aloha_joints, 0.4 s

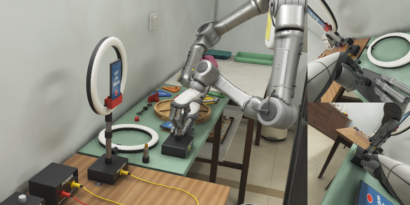R joints 56 16 -97 81 -150 18 -147, 405 150 792, 4 16 -99, 23 96 17, 39, tips 30 105 101, 29 155 104, 5 166 110, -19 156 105. L joints -3 27 -39 122 -19 -102 88, 424 284 898, 0 1 -100, -65 -76 -1, 14, tips 16 -35 134, 25 -65 136, 7 -64 136, -11 -59 132. Torso joints 893. Base. Camera 173 1708 1490, 23 -91 -33, -97 -26 4
[-0.060, 0.475, -0.677, 2.126, -0.334, -1.780, 1.528, 0.13, 0.016, -0.035, 0.134, 0.025, -0.065, 0.136, 0.007, -0.064, 0.136, -0.011, -0.059, 0.132, 0.975, 0.279, -1.697, 1.411, -2.612, 0.315, -2.558, 0.38, 0.030, 0.105, 0.101, 0.029, 0.155, 0.104, 0.005, 0.166, 0.110, -0.019, 0.156, 0.105, 0.893, 0.000, 0.000, 0.000]

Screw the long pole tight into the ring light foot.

[-0.090, 0.634, -0.712, 2.193, -0.235, -1.544, 1.360, 0.00, 0.018, -0.052, 0.130, 0.024, -0.055, 0.133, 0.007, -0.059, 0.134, -0.011, -0.058, 0.132, 1.006, 0.257, -1.735, 1.388, -2.563, 0.334, -2.550, 0.23, 0.030, 0.105, 0.101, 0.029, 0.155, 0.104, 0.003, 0.146, 0.128, -0.019, 0.157, 0.105, 0.892, 0.000, 0.000, 0.000]
